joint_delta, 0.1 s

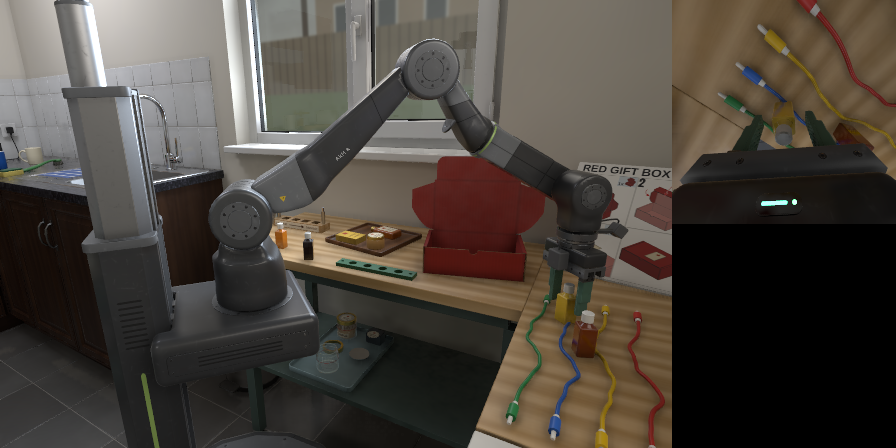R joints 15 61 59 0 60 -9, 662 -224 805, 0 0 -100, -10 -100 0, 60. Torso joints 423. Base. Camera -2 -811 1208, 28 92 -28, 95 -31 -3

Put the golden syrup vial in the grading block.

R500502501500496500500
